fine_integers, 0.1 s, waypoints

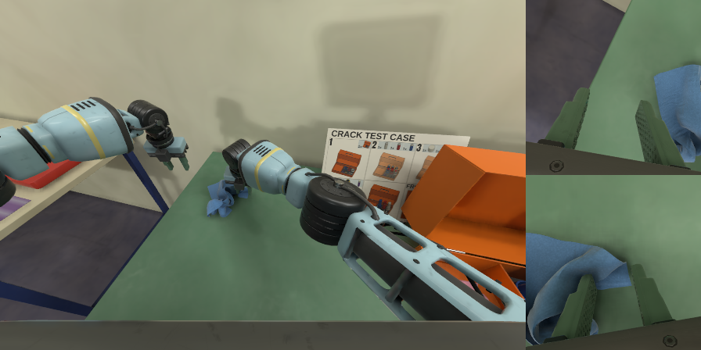R 598 75 27, 16 0 -99, -13 -99 -2, 36. L 621 303 135, 17 1 -99, -1 -100 -1, 47. Base. Head 0 44. Camera 148 0 550, 72 0 -70, 0 -100 0
59849,7479,2657,-31134,2136,-2428,3581,62056,30339,13459,-31193,101,-2682,4675,0,0,0,14,7687

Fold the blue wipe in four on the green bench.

59998,7421,2236,-31122,2150,-2502,3580,62031,30317,13436,-31187,114,-2635,4675,19,6,1,14,7702
